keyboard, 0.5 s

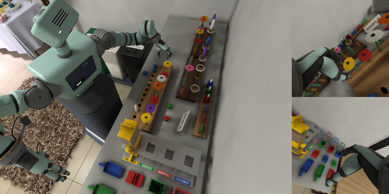R -326 506 81, 1 100 6, 83 2 -56, 81, tips 13 -10 103, 18 89 104, 3 90 105. L 63 683 743, 2 100 -1, -93 2 37, 41, tips 13 -12 105, 18 -66 105, 3 -66 105. Base. Camera 898, -6 84 54, 100 7 0

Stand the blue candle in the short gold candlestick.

L> a53 f62 w42 e17
